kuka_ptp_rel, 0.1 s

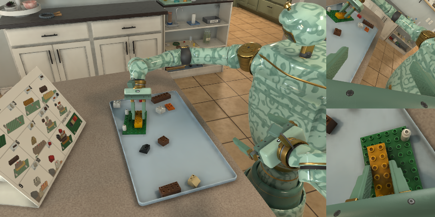R joints 75 61 -59 84 -103 86 -71, 576 -335 37, 25 51 -82, 88 -47 -2, 31. L joints 58 40 -16 108 -86 100 -45, 431 138 246, -16 -95 -25, -92 5 40, 110. Torso joints 282. Base. Camera 923 513 707, -40 -72 -57, -88 48 0

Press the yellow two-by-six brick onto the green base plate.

R: PTP_REL {A1 0.02, A2 -0.12, A3 -0.41, A4 0.25, A5 -0.61, A6 0.08, A7 0.37}
R: GRIP(20.8)
L: PTP_REL {A1 -0.02, A2 0.01, A3 0.03, A4 0.06, A5 0.01, A6 -0.01, A7 0.04}
